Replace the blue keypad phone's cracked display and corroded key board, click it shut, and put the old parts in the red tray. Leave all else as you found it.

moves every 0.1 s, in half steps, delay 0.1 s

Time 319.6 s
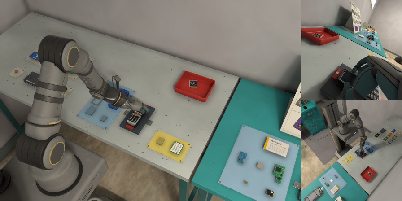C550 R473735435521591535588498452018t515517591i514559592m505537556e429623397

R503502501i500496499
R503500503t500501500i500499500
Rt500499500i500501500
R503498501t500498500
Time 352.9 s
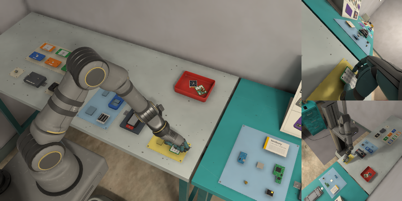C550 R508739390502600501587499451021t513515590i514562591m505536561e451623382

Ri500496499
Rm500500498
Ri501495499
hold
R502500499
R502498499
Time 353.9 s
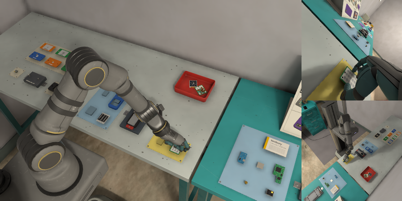C550 R508738390502600501587499451021t513516591i514562591m505536558e450623382

R500492500
R500490500
R500486500
R500486500
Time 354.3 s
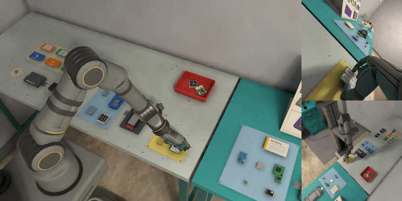C550 R508737389502600501587499451021t513516591i514562591m505536558e449621381

hold
hold
hold
hold
R492490509
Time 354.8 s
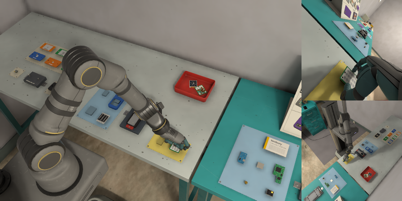C550 R508736389502600501587499451021t513516591i514562591m505536558e449621381

R481478519
R461466535
R440458548
R423458562
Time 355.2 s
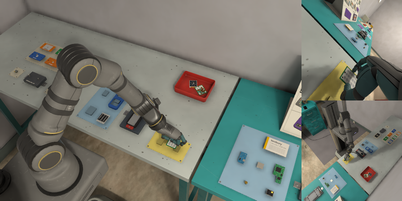C550 R502731394502600501587499451021t513516591i514562591m505536558e445617380

R411462572
R405472578
R403480579499502503500
R403490579
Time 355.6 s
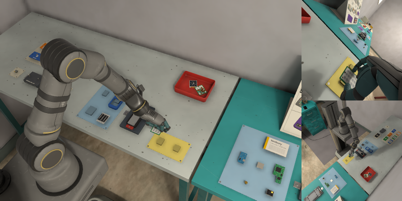C550 R486725407502600501587499451021t513516591i514562591m505536558e437614381

R406500576
R415510569
R427518561
R445528545
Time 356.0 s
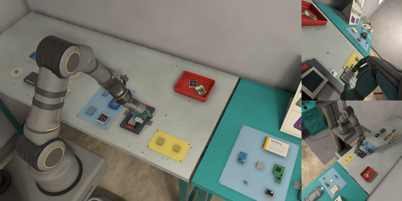C550 R471726419502600501587499450021t513516591i514562591m505536558e434615386

R463536530
R482534516
R494528506
hold
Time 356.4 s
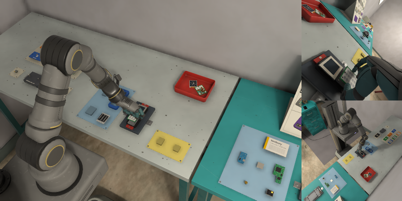C550 R466732423501600501587499450021t513516591i514562591m505536558e434619392

R500506500
hold
hold
R500508500
R499514498
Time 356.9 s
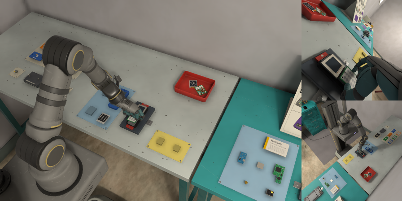C550 R466733423501600501587499450021t513516591i514562591m505536558e434620392

R501518497
R501514497
R502510499
hold
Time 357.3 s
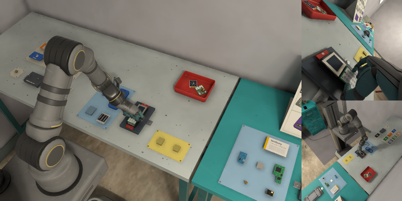C550 R466735423501600501587499450021t513516590i514562591m505536558e435621394

hold
Rt501502500i500497499
R500500500t500501500i500499500
Rt500499500i500501500
Rt500498500i500501500
Rt500497500i500502500
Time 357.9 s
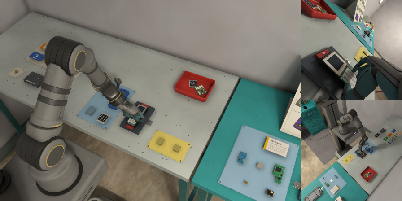C550 R466736423501600501587499450022t513515590i514563591m505536558e435622394

Rt500497500i500503500
Rt499496500i499505500m500500501
Rm500500503
Rt500498500m500500504
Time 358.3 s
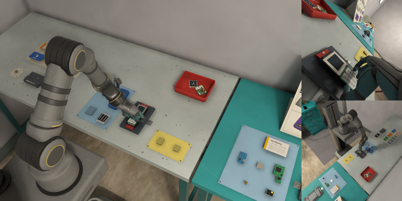C550 R466736423501600501587499450028t512511590i513567591m505536559e435622394

R502496499
R502492499
R502486499m500500501
R500478500
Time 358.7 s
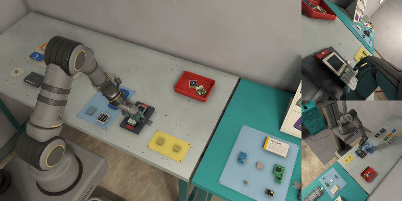C550 R466735423501600501587499450029t513511591i513568591m505536562e435621393

R500474500
R502470499
R502476499
R502484499
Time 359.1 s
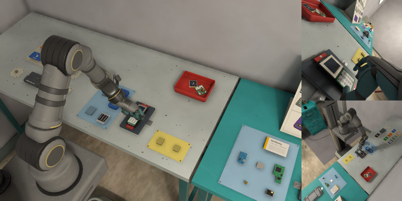C550 R466730423501600501587499450029t513511591i513568591m505536562e434618390

hold
hold
hold
R490492501502498499500t500499500i500501500
R474482504506498498500
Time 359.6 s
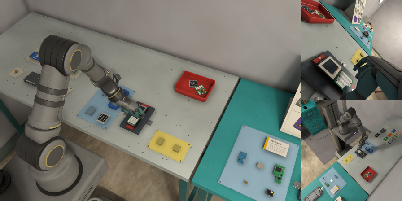C550 R466729423501600501587499450029t513510591i513568591m505536562e433618390

R446474509513498494500t500499500i500501500
R422472512518500490500
R400480515525500486500
R386494517528500483500
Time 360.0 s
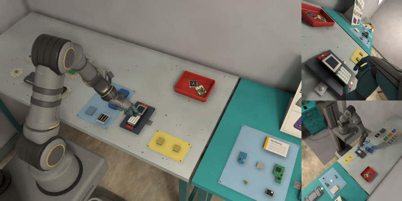C550 R457725425505599509587500451031t513510591i513569591m505536562e427614387

R387516514528500483500
R397532513525500486500
R421536510518500490500
R448532508513500494500
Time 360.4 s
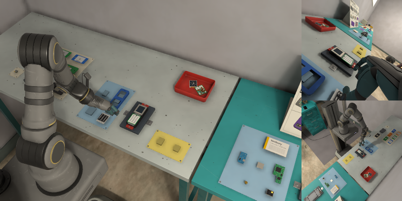C550 R438728428515596524587499451031t513510591i513569591m505536562e419616393

R472522505
hold
hold
hold
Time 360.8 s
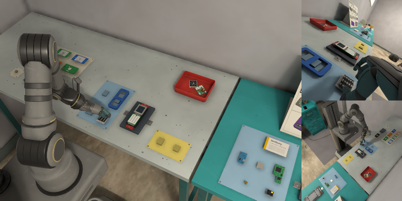C550 R433731429517595528587499451031t513510591i513569591m505536562e417618396

R502508499
R501518502
R501526502
R501528502
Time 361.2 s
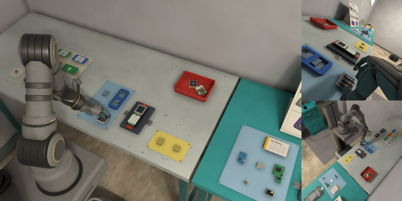C550 R433734429517595528587499451031t513510591i513569591m505536562e417620397

R502524499
R502516499t500502500i500497500
R502510499t501505500i501495500
hold
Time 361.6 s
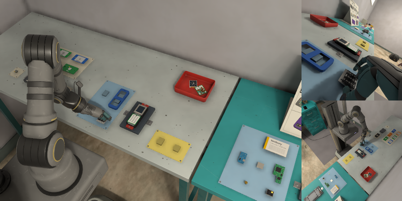C550 R433737429517595528587499451028t513511591i513567591m505536562e417622400

Rt501505500i501495500
Ri500495500
R502500499i500495500
Rt500502499i500495500
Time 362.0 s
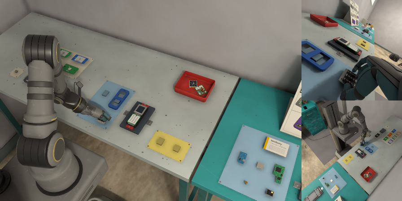C550 R433738429517595528587499451020t514516591i514561591m505536562e417622400

Rt500502500i501495501
Rt500503500i500495500
Rt500501500i500499499
Rt500503499i500497498m500500499
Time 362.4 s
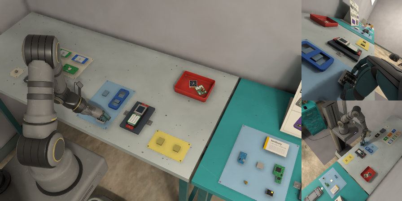C550 R433737429517595528587499451018t514517591i514558592m505536562e417622400

Rt500506498i501495497m500500497
R502496499i501494498
R502488499t500507498i501492497m500500497
R502480499m500500497
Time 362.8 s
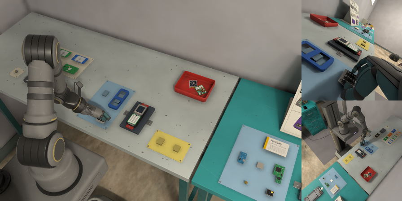C550 R433737429517595528587499451017t514518591i514559592m505536559e417622400

R500474500
R500474500m500500497
R502478499
hold
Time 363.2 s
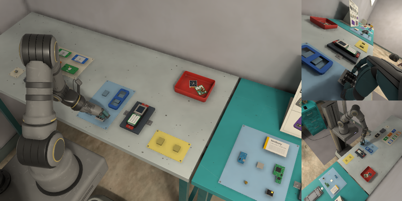C550 R433733429517595528587499451018t514518591i514559592m505536556e417619397

R502494499m500500498
hold
hold
R512488498m500501499
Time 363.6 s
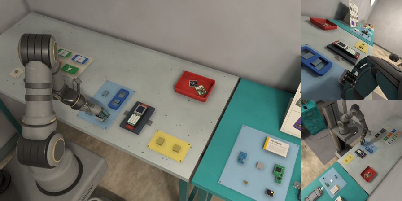C550 R433732429517595528587499451018t514518591i514559592m505536554e417619396

R526476496
R556464491
R582458487500498500500
R606464484501498497500
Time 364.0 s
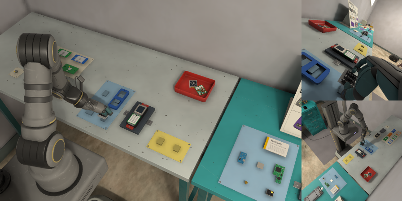C550 R440727428516595528587499451018t514518591i514559592m505537553e419615391

R617474480
R615490481
R603504482
R580522488
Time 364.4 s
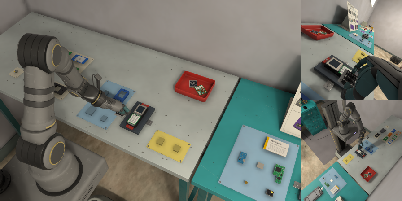C550 R459725425517594529588499452018t514518591i514559592m505537553e425612386

R556532491
R530534495
R514528498
hold
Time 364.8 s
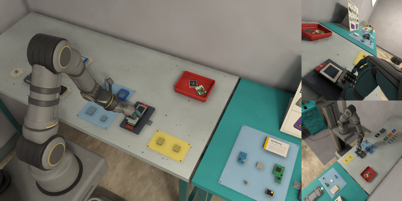C550 R467730423517594528588498452018t514518591i514559592m505537553e428615389

R502508499
hold
hold
hold
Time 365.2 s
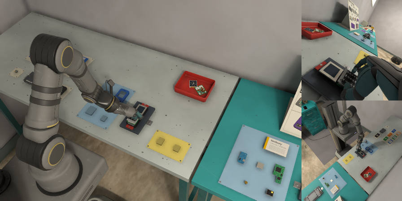C550 R467731423518594529588498452018t514518591i514559592m505537553e428616390

R500504500503498503500
R499510498504498507500
R501514497
R502516499
hold
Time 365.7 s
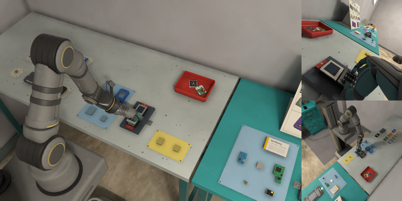C550 R466733423515594530588502452018t514518591i514559592m505537553e429617391

hold
R500502500
Rt500505498i501494498
R500500500t500502499i500498499
R500498500t500499500i500501500
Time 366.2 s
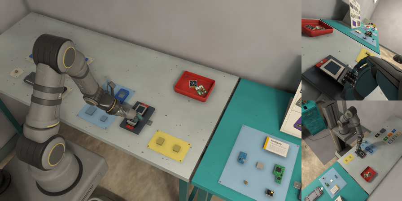C550 R467734423515594530588502452018t514518591i514559592m505537553e429617391

Rt500498500
Rt500497500i500502500
Rt499496500i499504500m500500501
Rt498492500i499509500m500499505
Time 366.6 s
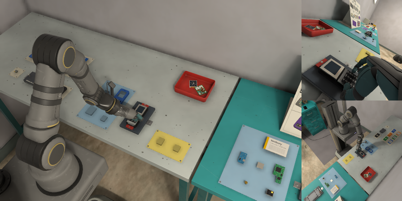C550 R466734423514594530588502452022t514515591i514561592m505537553e429617391

Rt498494500i499509500m500500505
Ri499506500m500500505
Rt501499500m500500505
R502498499t501500500
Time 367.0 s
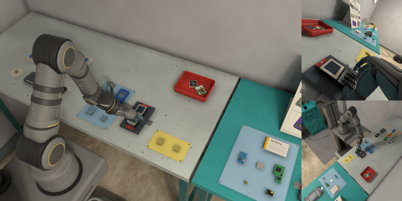C550 R466733423514594530588502452032t512509591i513570592m505537560e429617391

R502494499
R502484499m500500501
R500476500
R500470500
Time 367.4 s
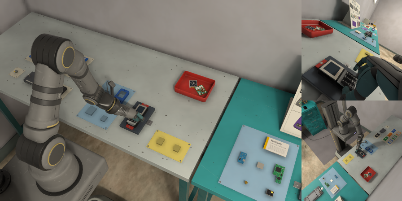C550 R467731423514594531588502453032t513509591i513570592m505537562e429616389

R500470500
R502478499
R502488499
hold
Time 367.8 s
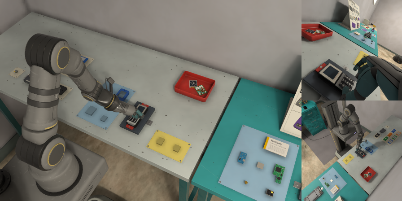C550 R466727423514594531588502452032t513509591i513570592m505537562e428613386

hold
R495490512i500502501
R486480528500502500500t500497504i500503504
R469472554t500497503
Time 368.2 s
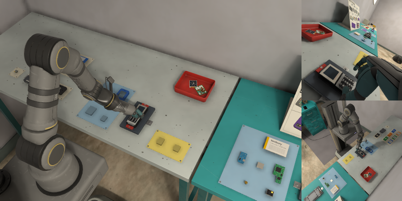C550 R466726425515594530588502452033t513508592i512572593m505537562e427613386

R456470579499502498500
R445484599499502496500
R438502610497502497500
R437528606497502497500t500499500
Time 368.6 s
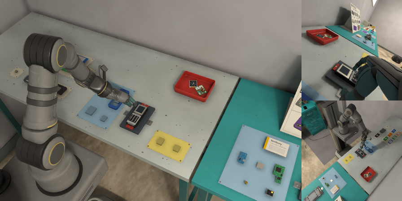C550 R457723440517594530587500451036t513506594i513573596m505537562e425616391

R444544595
R457550570499502498500
R473544546
R486528523
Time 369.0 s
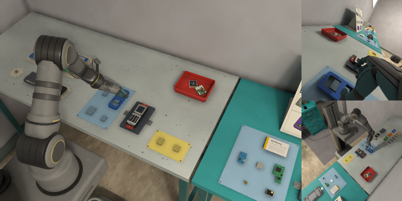C550 R449731453518594528586498450037t513506594i513573596m505537562e424627403

R495512510502500499500
hold
hold
hold
R503508501
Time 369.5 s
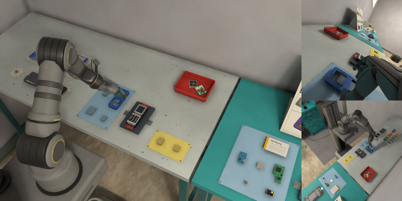C550 R448732455519594528586498450037t513506594i513573596m505537562e423628404

R501518502500498500500
R499526503
R500530500
R500524500
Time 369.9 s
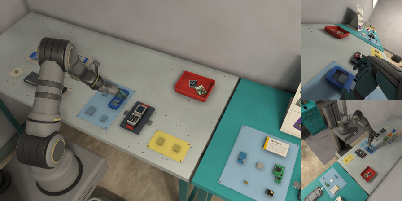C550 R448735455518594528587498450037t513506594i513573596m505537562e423631406

R502518499502500499500t500502498i500498497
R502510499t500505497i500496496
Rt500505497i500496497
Rt500505498i500496498
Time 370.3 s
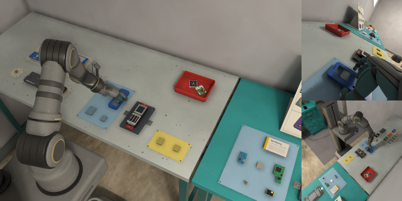C550 R448738455519594529587498450032t513509592i513569592m505537562e423633407

Ri500496500
Rt501506500i501495500
R500500500t500502500i500499500
Rt500503499i500498499
Rt500504499i501496499m500500498
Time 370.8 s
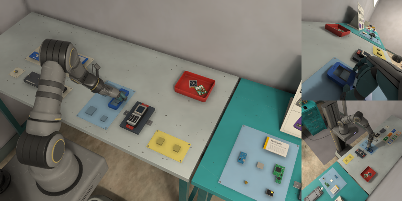C550 R448738455519594529587498450027t513513591i513567592m505537562e423633407

Rm500500497
hold
R502498499m500500497
R502496499
R502488499
R502480499
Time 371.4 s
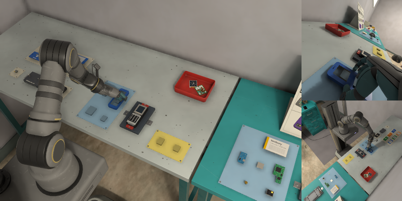C550 R448738455519594529587498450027t513513591i514566592m505537558e423632407

R502474499
R502474499t500506499i500494498m500500498
R502478499
hold
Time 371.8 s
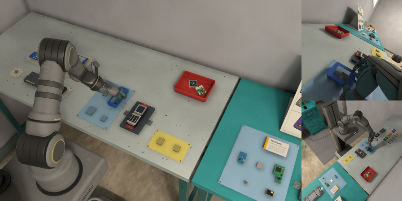C550 R448734455519594529587498451026t513513591i513566592m505537556e423629405

Rt500507498i501493498m500500498
hold
hold
R508486491t500506499m500501498
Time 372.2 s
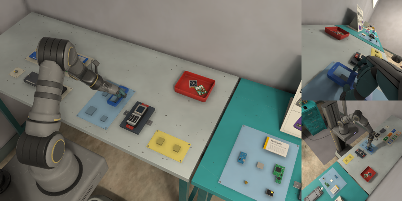C550 R448733455519594529587498451026t514513591i513567591m505537554e423629404

R517474480
R533458458498502501500
R550450438497502499500
R567454418
